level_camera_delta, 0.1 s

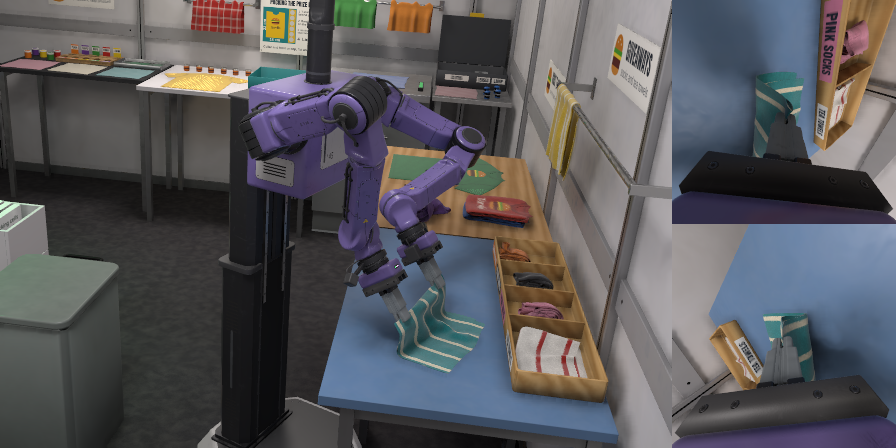R 199 815 1507, 52 80 -30, -69 60 41, 2. L 300 814 1680, 52 80 -30, 69 -60 -40, 3. Base. Camera 1709, 2 37 93, 100 -6 0

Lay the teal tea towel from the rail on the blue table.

R481520511496500494501 L481520511497500494502
